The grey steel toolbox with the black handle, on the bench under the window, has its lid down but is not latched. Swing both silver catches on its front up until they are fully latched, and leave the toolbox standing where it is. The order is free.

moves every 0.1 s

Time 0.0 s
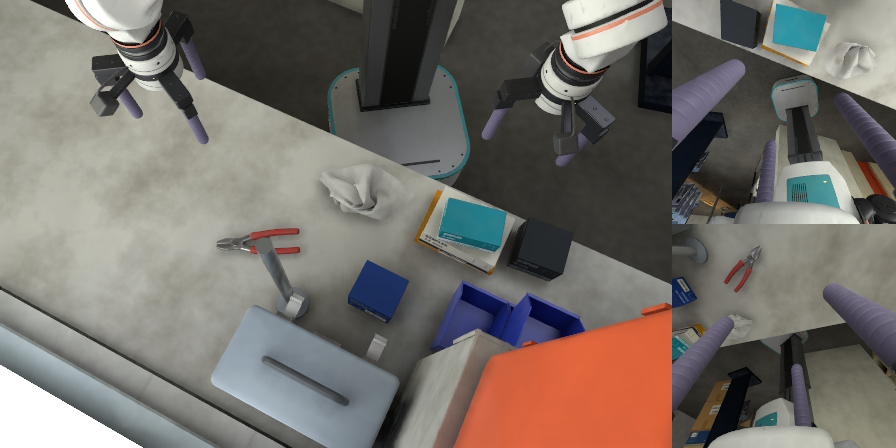C571 R439674357500600500401500488116e509590423 L573674347500600500401500487116e625594430

R501499502500500500460 L501499502
R504502499500498501460 L501499502
R509506493501495503460
R516512487501491506460
R522517481501488508460
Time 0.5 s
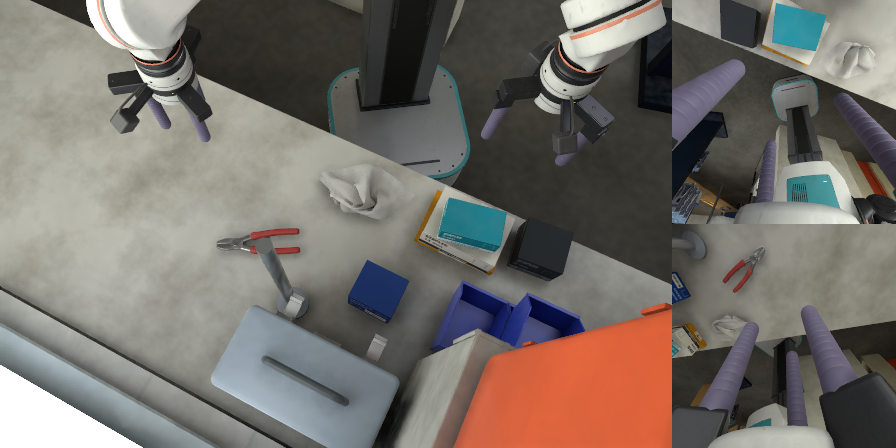C571 R442677354496600501402496480059e513591421 L573674348500600500401500487116e625594430

R526520478502486509460
R527521478503485509462e521514489
R528521478502485509500e511507494 L501499502
R528520477502485509500e503502498
R528519477502484510500e499502497
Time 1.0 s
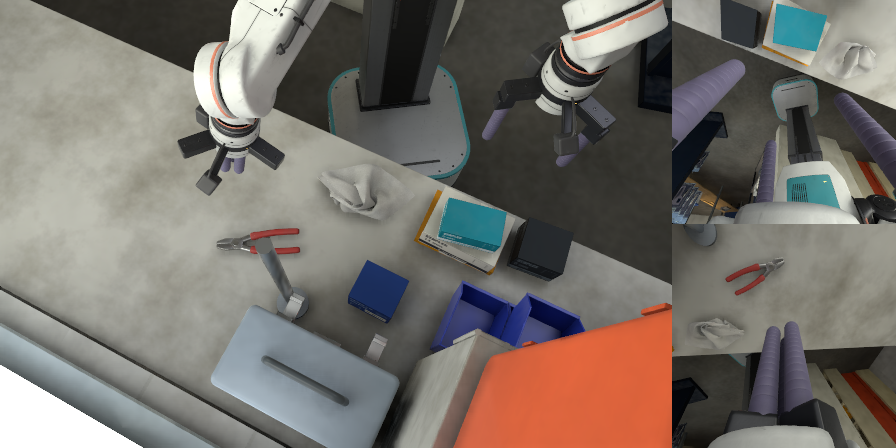C571 R458691339476597502415481451008e521596418 L573674347500600500401500488116e625594430

R528519476502484510500e498504494
R529519475502484509500e497505491
R529519475502484509500e497507489
R529519476501485509500e502511487
R529518476501485509500e503513485
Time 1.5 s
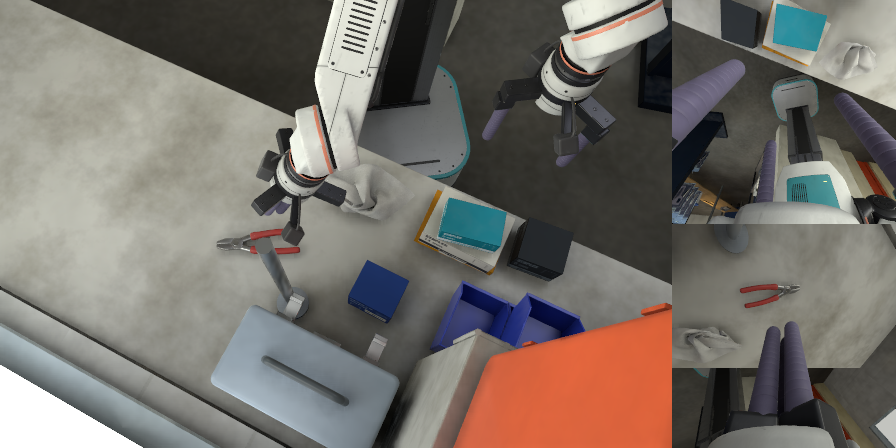C571 R473702325459591497438470427008e521599414 L573674347500600500401500487116e625594430

R529519476502484509500e502514483
R529519476502484509500e503517481
R529520475502484509500e505520481
R528520475501484509500e506522480
R527521475501485510500e504524479
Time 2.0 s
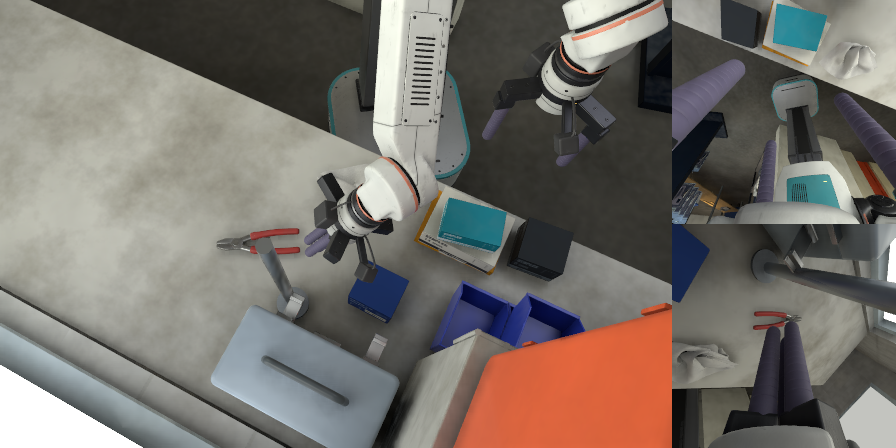C571 R489713311446583487468466412008e523608405 L573674347500600500401500488116e625594431

R525523475502485510500e504526478
R521524476502485509500e502528477
R516525477501485508500e505529480
R507523482501488506500
R499518489501491505500
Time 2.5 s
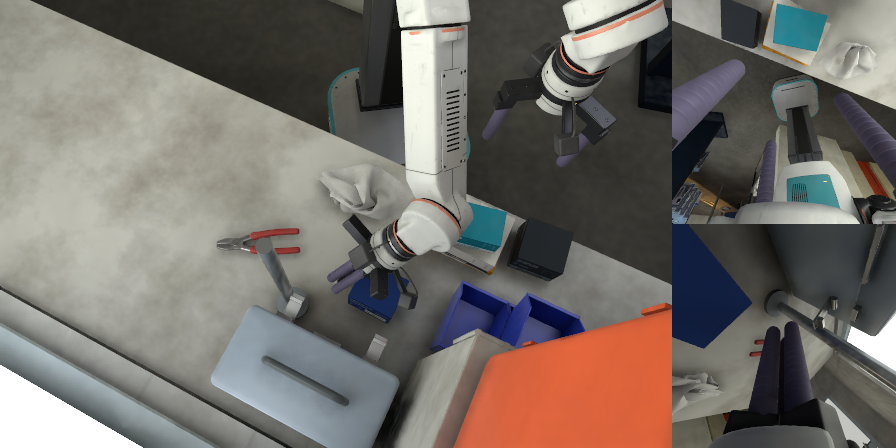C571 R497727298439576476496467406008e526621395 L573674347500600500401500488116e625594431

R496510496500494503500
R498503500
hold
hold
hold
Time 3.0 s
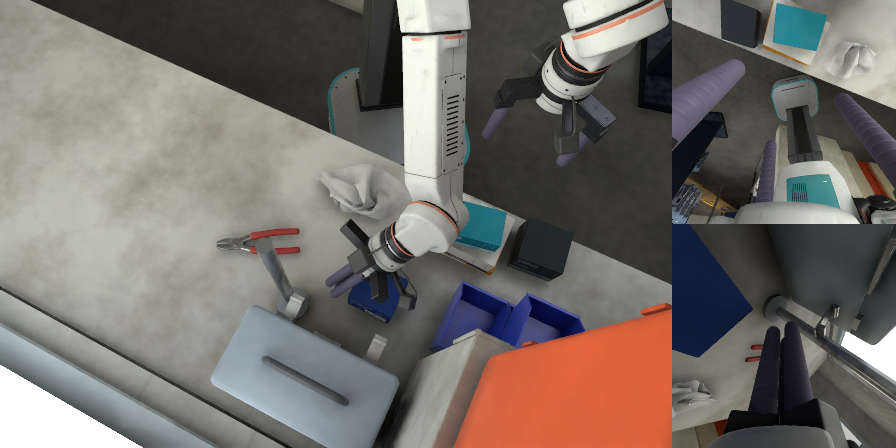C571 R497728297439574473500466406008e527623394 L573674347500600500401500487116e625594431

hold
hold
R499498502
hold
R500498502
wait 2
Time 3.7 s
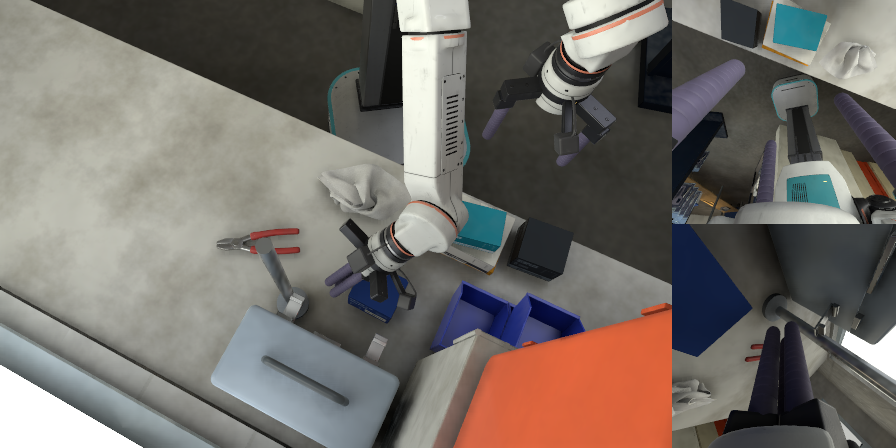C571 R497728297439574473500467406008e527623395 L573674347500600500401500488116e625594431

hold
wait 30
R487508498
R475516495
R471511492
R475498490
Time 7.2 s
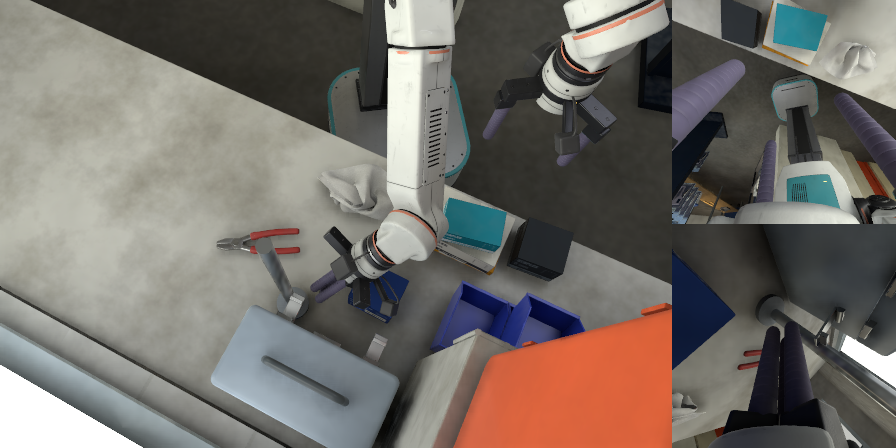C571 R488733295439574474500467406009e523626391 L573674347500600500401500487116e625594431

R486484494
R495474499
R497469498
R497471494
R494477487
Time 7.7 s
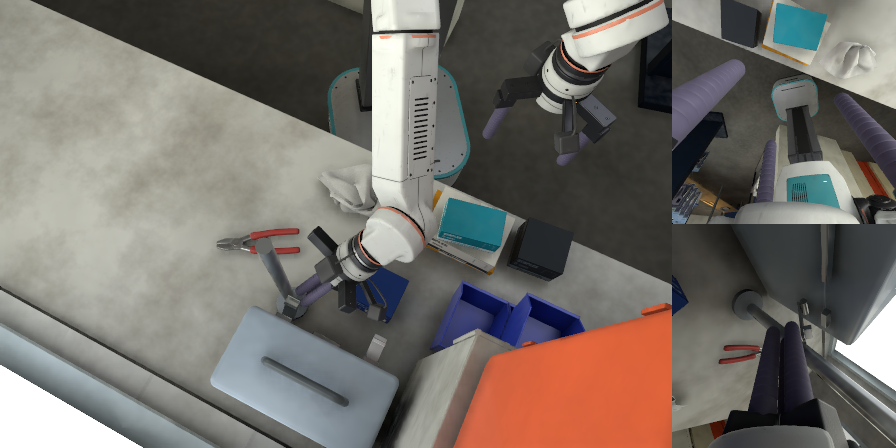C571 R484721292439574473500466406009e518621393 L573674348500600500401500488116e625594431

R491484483
R493491489
R499496497
R509496504498496500500
R518495509497493498500
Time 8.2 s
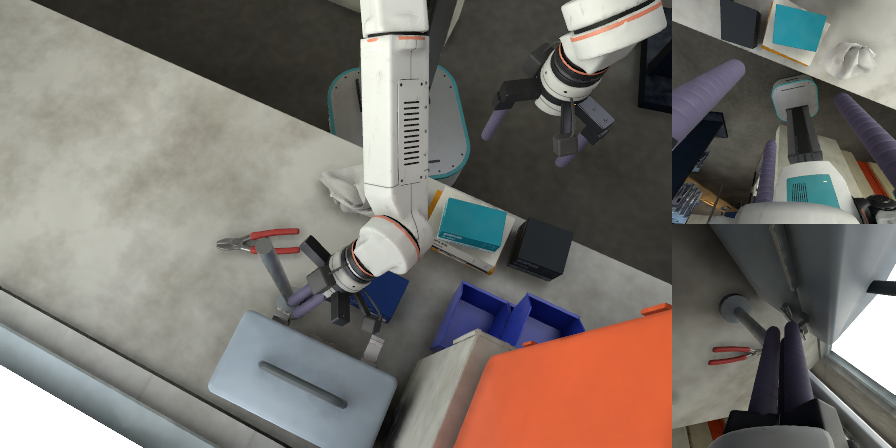C571 R481717287439575473501467406009e516621392 L573674347500600500401500488116e625594431

R528499511496490496500
R536504510496488495500
R542509506495486494500
R544512502495485493500e509493508
R544513499495484493500e509497505
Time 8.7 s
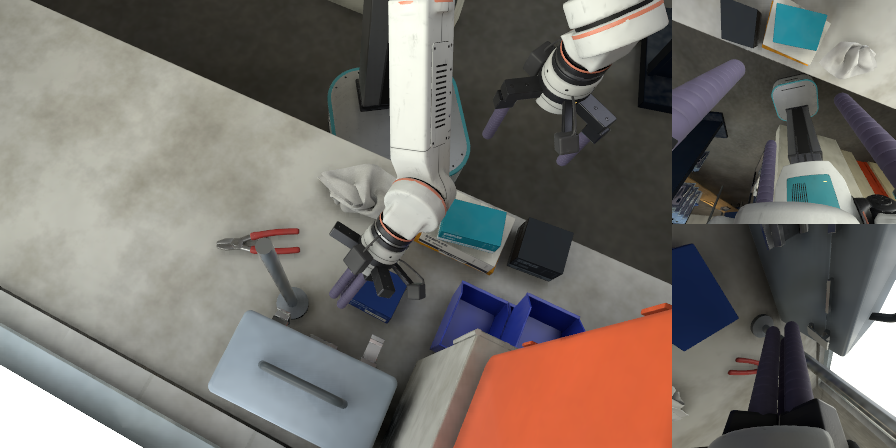C571 R502720290456576453520457412009e523613400 L573674347500600500401500488116e625594430

R544513497494484493500e512502504
R541512495494485494500
R536511493495487495500
R524511491497490495500
R512511492498493496500
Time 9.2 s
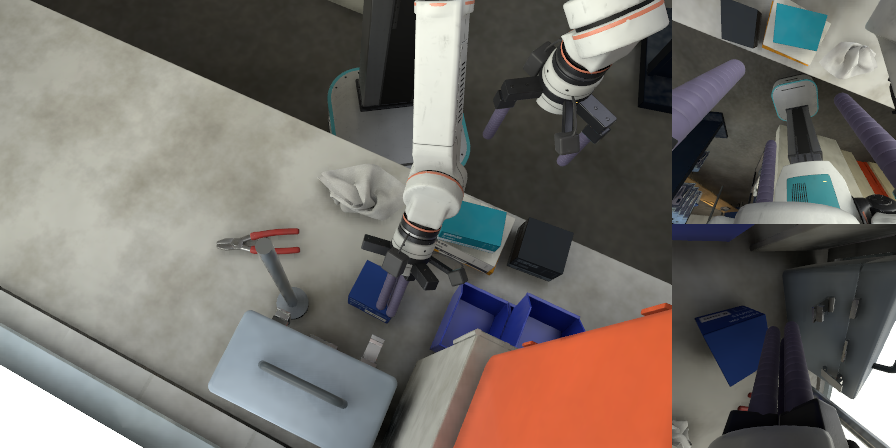C571 R521727287476575438535448422009e530615401 L573674347500600500401500488116e625594431

R503507495498496498500
hold
hold
hold
hold
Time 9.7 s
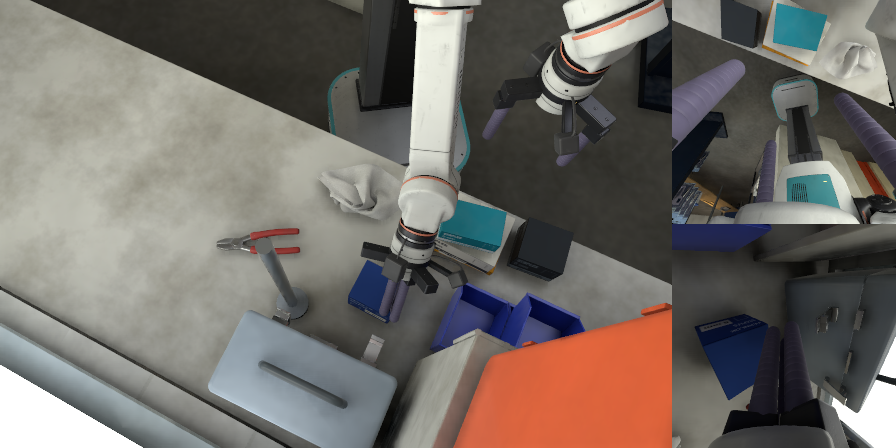C571 R523729285481574436537445425009e531617401 L573674348500600500401500487116e625594431

hold
hold
hold
hold
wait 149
R494506491
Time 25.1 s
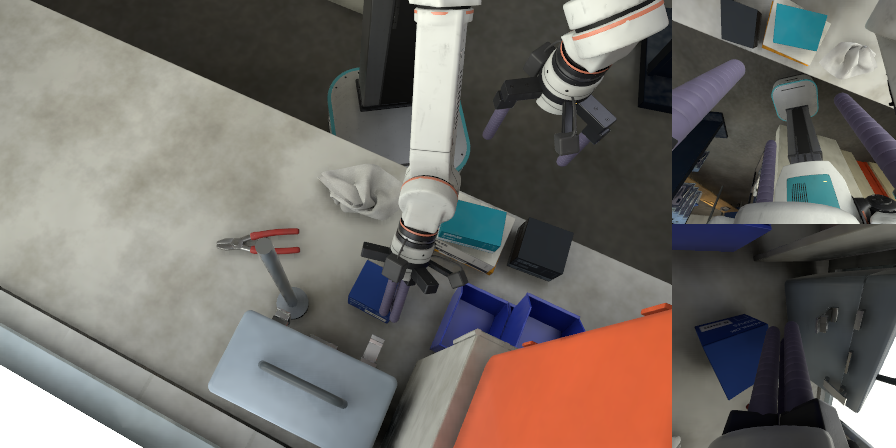C571 R523729285481574436537445425009e531617401 L573674347500600500401500487116e625594431

R489512482
R489509479
R492498481
R496484490
R499473498
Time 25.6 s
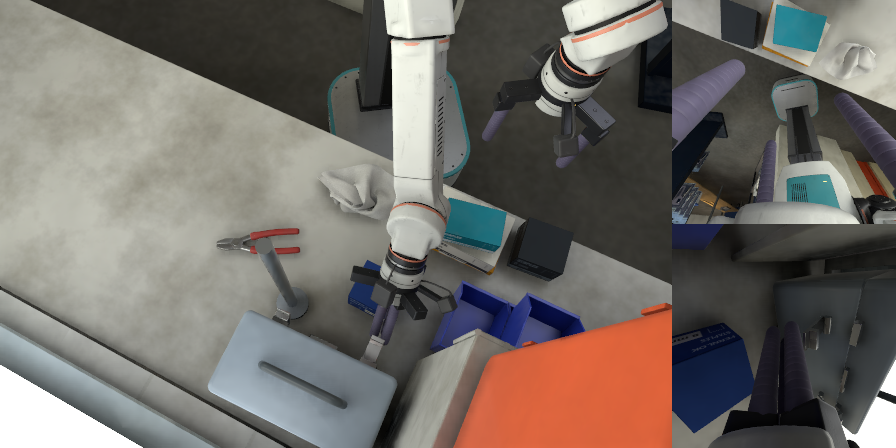C571 R518731275481574436537445425009e522621394 L573674347500600500401500487116e625594431

R499469498
R497473495
R496481491
R495487491
R495485501499503497500
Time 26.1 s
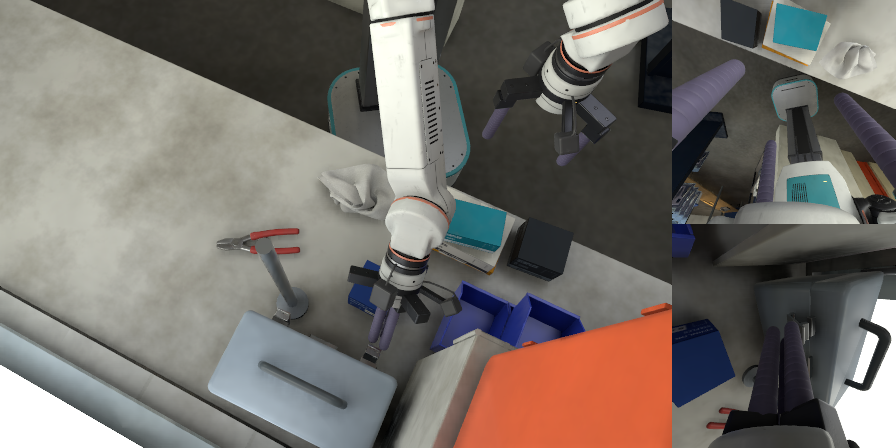C571 R517719272481574436537445425009e514617394 L573674347500600500401500488116e625594431

R496478511497507493500
R497471510497509490500
R495468503497511489500
R493474496497511489500
R493483493497510490500
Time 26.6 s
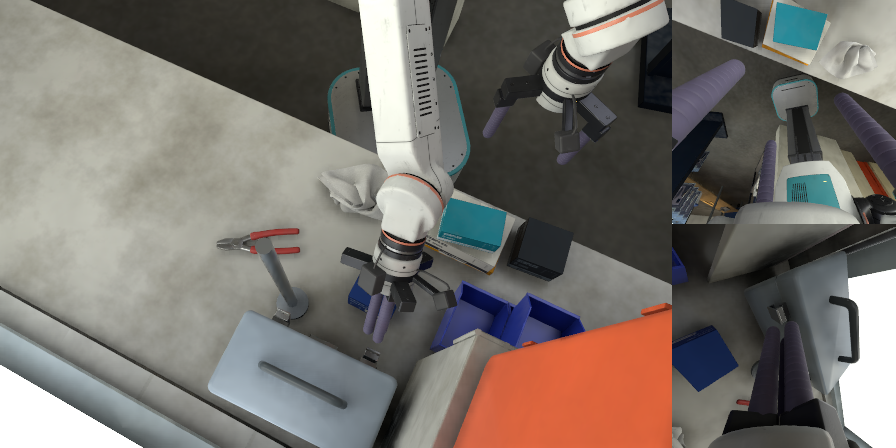C571 R514705274483574435514436424009e510609400 L573674348500600500401500487116e625594431

R495491494498506493500
hold
R501498502499501500500
hold
hold
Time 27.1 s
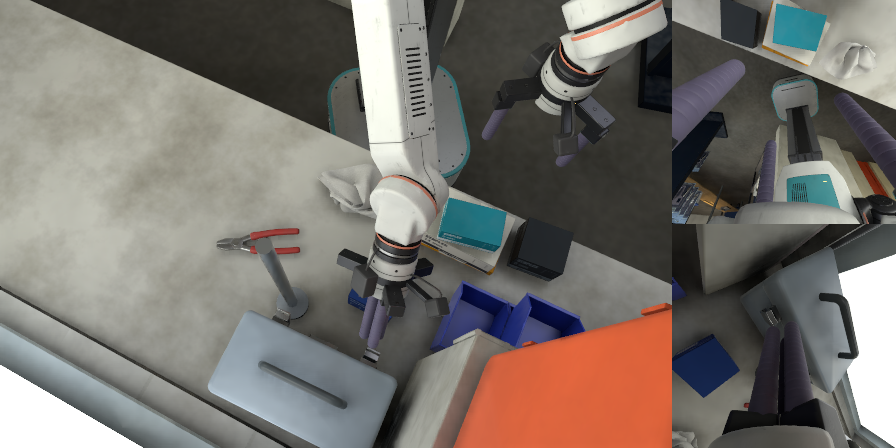C571 R513703272483574434505434425009e509609400 L573674347500600500401500488116e625594431

hold
hold
hold
hold
hold
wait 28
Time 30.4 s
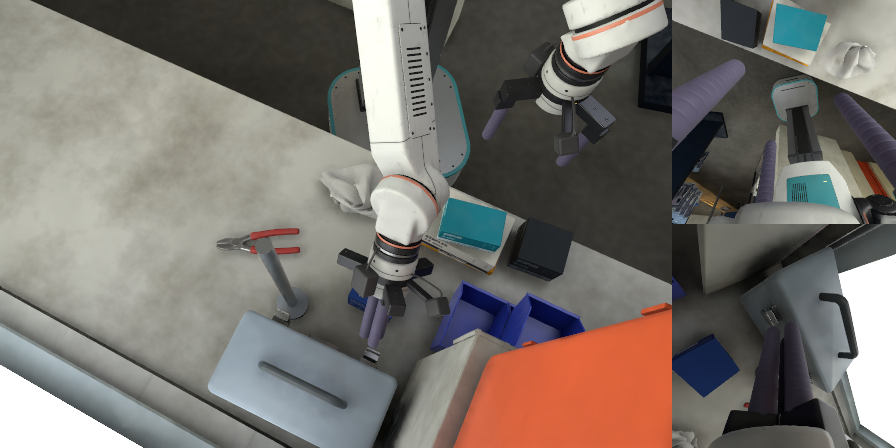C571 R513703272483574434505434425009e509609400 L573674347500600500401500487116e625594431

R508500494499504495540
R513502487497509490540
R507505489496512489540
R496506494496512489540
R489503495495511488540
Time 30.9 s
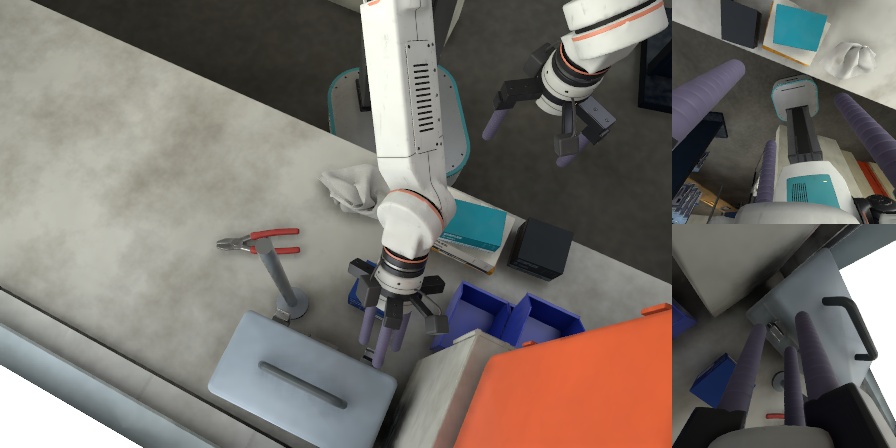C571 R515705267484573434483432429049e512613397 L573674347500600500401500488116e625594431

R486502495495511488536
R485502493496511489500
R488501492497510490500
R493504494498507491500
R497505496499505493500
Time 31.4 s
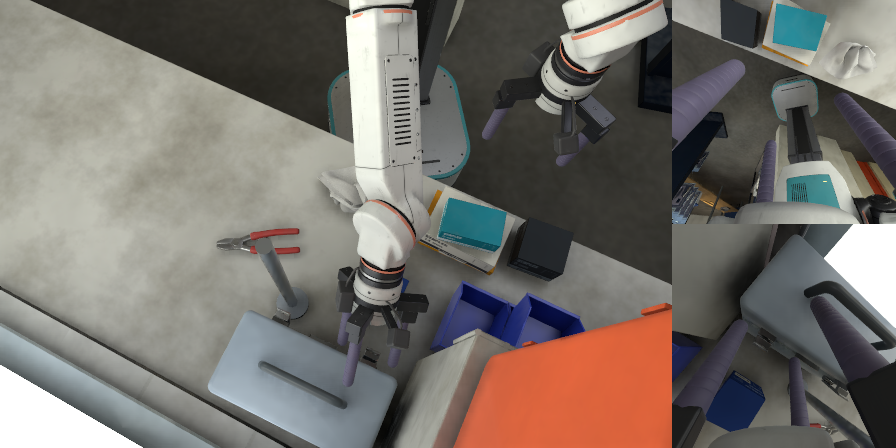C571 R508707263486572432457434439085e509616394 L573674347500600500401500487116e625594431

R499503497497507496500
R499502496494509499500
R499503495494509501500
R499503495495508501500
R499503497496506500500
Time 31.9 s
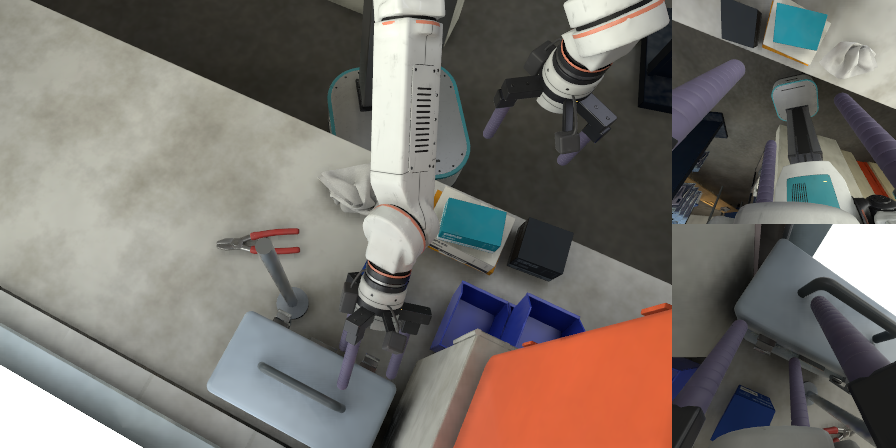C571 R507707260477566429448430451085e521620394 L573674348500600500401500488116e625594430

R499503500498503499497
R499503501500501499508
R499503501500501499500
R499503500500501499490
hold
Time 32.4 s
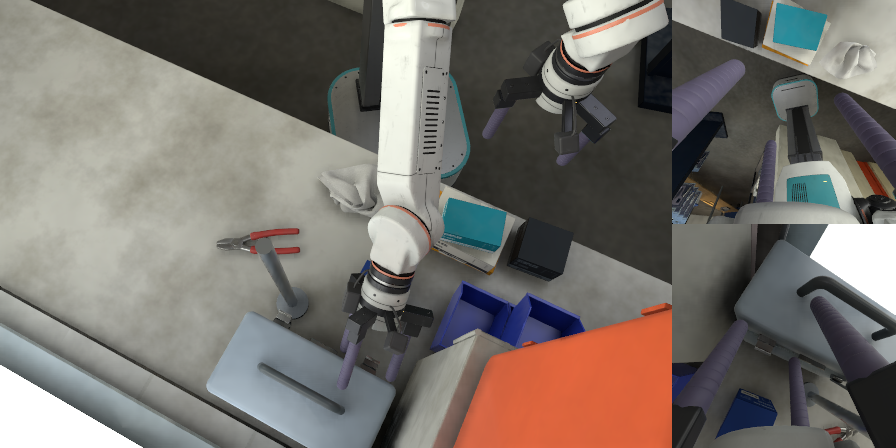C571 R507707260476565428447429453084e523621394 L573674348500600500401500487116e625594430

hold
R499504500499500497510
R501507500500500496509
R501509499501500496500
R499511499501500496500
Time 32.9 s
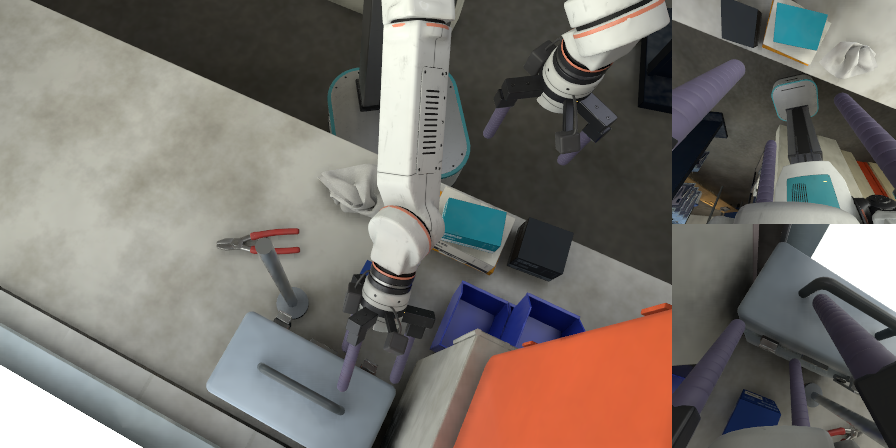C571 R508707259477566428445430454089e523621394 L574674348500600500401500487116e625594430

hold
R499511500501499497500
hold
hold
hold
